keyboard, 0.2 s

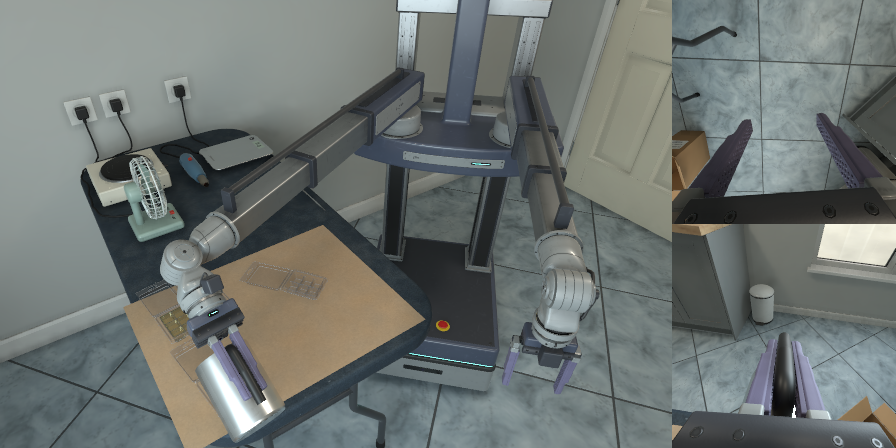R -135 645 438, 55 44 -71, -79 0 -61, 16. L 354 777 534, 0 100 0, 98 0 -21, 80. Camera 835, -1 60 80, 100 1 0

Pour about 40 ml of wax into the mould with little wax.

R> f5 w1 i1 j1 x16
